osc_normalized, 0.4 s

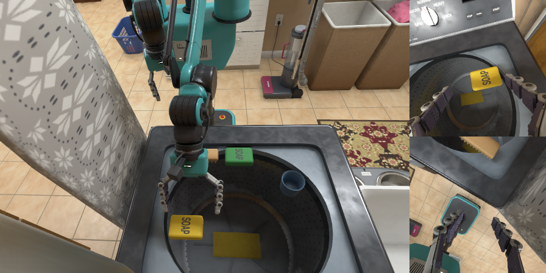R 470 -45 142, -1 0 -100, 32 -95 0, 70. L 853 61 83, 57 -1 -82, -1 -100 0, 116. Camera 1040 142 629, -61 -9 -79, -5 100 -7

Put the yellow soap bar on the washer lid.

[-0.008, -0.005, -0.003, -0.011, -0.006, -0.007, -0.20, 0.027, -0.062, -0.059, 0.000, 0.000, 0.000, -0.99]
